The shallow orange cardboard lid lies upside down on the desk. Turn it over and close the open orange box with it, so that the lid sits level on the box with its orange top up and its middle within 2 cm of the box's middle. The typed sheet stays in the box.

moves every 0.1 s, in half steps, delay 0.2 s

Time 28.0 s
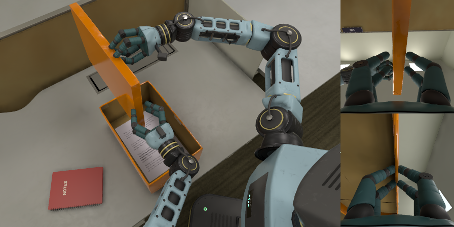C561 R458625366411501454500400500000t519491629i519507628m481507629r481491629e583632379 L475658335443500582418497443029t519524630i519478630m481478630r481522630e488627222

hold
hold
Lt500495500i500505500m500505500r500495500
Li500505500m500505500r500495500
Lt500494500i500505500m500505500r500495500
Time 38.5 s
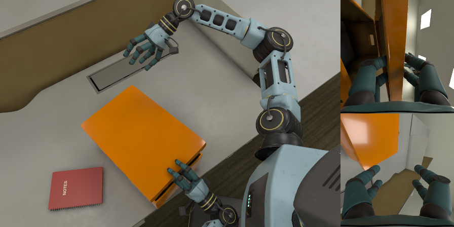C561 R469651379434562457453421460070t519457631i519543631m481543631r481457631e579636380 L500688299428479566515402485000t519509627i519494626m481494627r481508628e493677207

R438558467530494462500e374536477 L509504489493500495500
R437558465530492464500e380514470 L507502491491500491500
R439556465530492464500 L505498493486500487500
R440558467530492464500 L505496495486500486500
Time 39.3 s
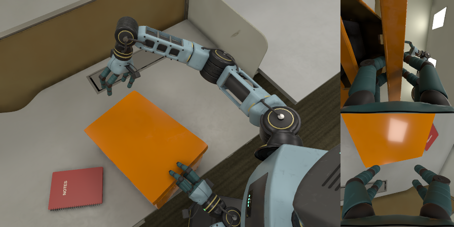C561 R448674370473594479431466436070t519457631i519543631m481543631r481457631e537648371 L502689298427494568503400495000t519509627i519494627m481493627r481508627e493677205

R446558470527494469500
R459554479523494477500
R476550487518496486500
R491544493
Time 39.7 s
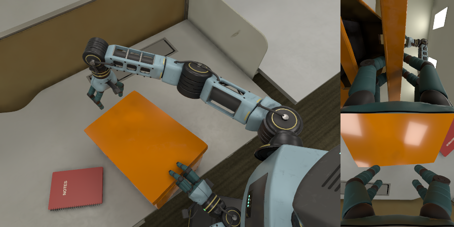C561 R437687364497600495429494429070t519457631i519543631m481543631r481457631e513642349 L502690298427495568503400495000t519509627i519494627m481493627r481508627e492677205

R498542498
R502538500502500500500
R502530500
R502518498
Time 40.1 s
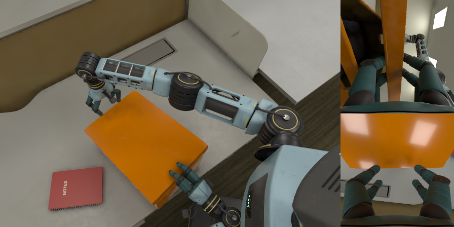C561 R435696364500600500430500429070t519457631i519543631m481543631r481457631e509643343 L502690298427495568503400495000t519509627i519494627m481493627r481508627e492677205

Li499524485
hold
R506498497
hold
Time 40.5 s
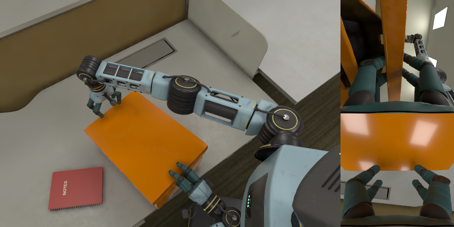C561 R435698364500600500430500429070t519457631i519543631m481543631r481457631e508643341 L502690298427495568503400495000t519509627i519494627m481493627r481508627e492677205

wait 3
Li499523486r500466469
hold
L502502498
hold
hold
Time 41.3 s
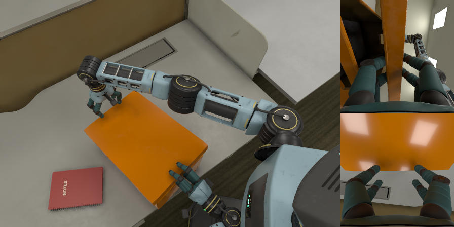C561 R435698364500600500430500429070t519457631i519543631m481543631r481457631e509644342 L502690298427495568503400495000t519509627i519494627m481493627r481508627e492677205

hold
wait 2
R504500498
R504502498
R504504496
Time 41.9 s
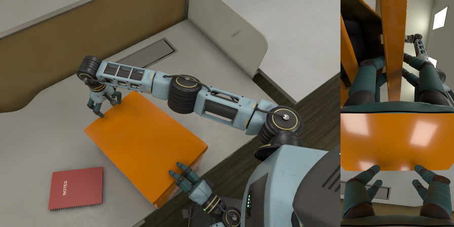C561 R435698364500600500430500429070t519457631i519543631m481543631r481457631e508643341 L502690298427495568503400495000t519509627i519494627m481493627r481508627e493677205

R505504495
R505506495
R506506497
R504506498
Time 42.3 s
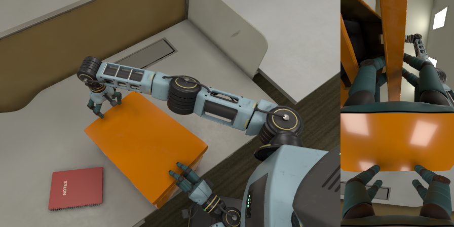C561 R435699364500600500430500429070t519457631i519543631m481543631r481457631e509644341 L502690298427495568503400495000t519509627i519494627m481493627r481508627e493677205

R504506498
R504504496
R505504495
hold
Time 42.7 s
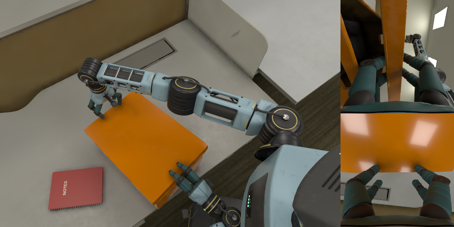C561 R435701364500600500430500429070t519457631i519543631m481543631r481457631e508644340 L502690298427495568503400495000t519509627i519494627m481493627r481508627e493677205

R506504497
hold
R504498498 L502500498500500500500
hold
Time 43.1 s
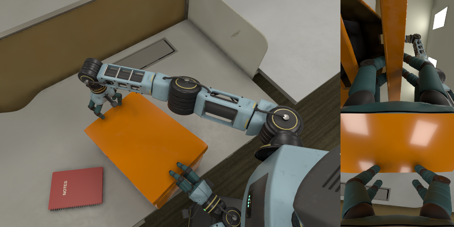C561 R435701364500600500430500429070t519457631i519543631m481543631r481457631e508645341 L502690298427495568503400495000t519509627i519494627m481493627r481508627e493677205

hold
hold
hold
hold
Lt500481489i499521488m499520490r500468472
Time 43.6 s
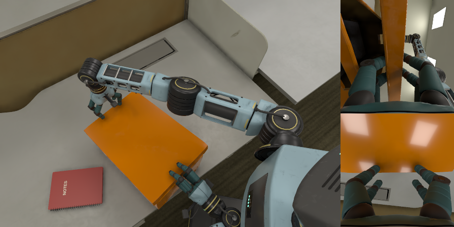C561 R435701364500600500430500429070t519457631i519543631m481543631r481457631e508644340 L502690298427493568504400495000t519509627i519494627m481493627r481508627e493677205

Lt500491496i500510496m500509497r500483490
Lt500501500i500499500m500499500r500501500
Lt500502500i500498500m500498500r500502500
Rt499500500 Lt500504500i500496500m500496500r500504500
Lt500511501i500489501m500489501r500511501
L502498498t500512503i500485503m500485503r500513503
Li500484503m500484503
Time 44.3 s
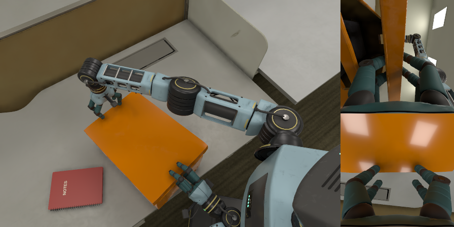C561 R435701364500600500430500429070t518457631i519543631m481543631r481457631e508644340 L502690298427494568503400495007t518513628i519489628m481489628r481512628e493677205

Rt501500500 Lt500505502i500486503m500492502r500506502
Li500490502m500498501r500503501
L504498496i500499500
L507498493i500504499
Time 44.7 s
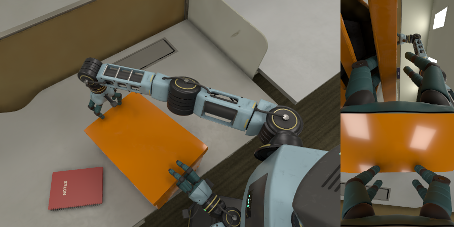C561 R435701364500600500430500429070t518457631i519543631m481543631r481457631e508644340 L502690298427495568503400495034t518523631i519473631m481474631r481523631e493677205

L509500489498500498500i500505499r500501500
L511500487i500504500
L513500486498500498500m500502500
L513498486498500498500
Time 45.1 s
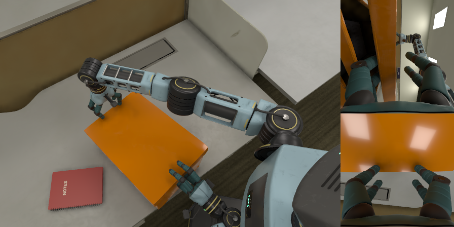C561 R435701364500600500430500429070t519457631i519543631m481543631r481457631e508644340 L503690297427495568503400496035t518525631i519473631m481474631r481524631e493677204

L513498486
L513498486498500496500i500501500
L515498488
L513500488i500502500
